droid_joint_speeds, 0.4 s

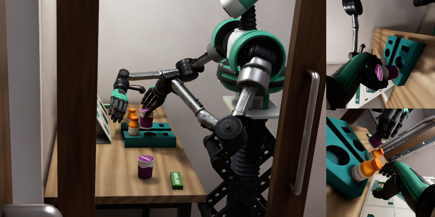R joints 43 36 -45 78 106 -63 -96, 522 -86 75, 26 38 -89, -23 92 33, 58, tips 15 10 124, 21 83 126, 4 83 125, -13 84 122, -27 86 109. L joints 25 38 -37 129 55 -67 -57, 395 23 145, 53 -11 -84, 21 98 1, 50, tips 15 -14 124, 21 -78 125, 4 -79 125, -13 -74 121, -28 -75 109. Torso joints 298. Base. Camera 466 1771 699, -7 -95 -29, -100 6 6

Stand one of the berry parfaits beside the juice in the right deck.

[0.00, 0.00, 0.00, 0.00, 0.00, 0.00, 0.00, 0.39, 0.000, 0.000, 0.000, 0.000, 0.000, 0.000, 0.000, 0.000, 0.000, 0.000, 0.000, 0.000, 0.000, 0.000, 0.000, 0.39, -0.59, -0.44, -0.60, 0.29, -0.11, -0.68, 0.63, 0.000, 0.000, 0.000, 0.000, 0.000, 0.000, 0.000, 0.000, 0.000, 0.000, 0.000, 0.000, 0.000, 0.000, 0.000, 0.000, 0.000, 0.000, 0.000]
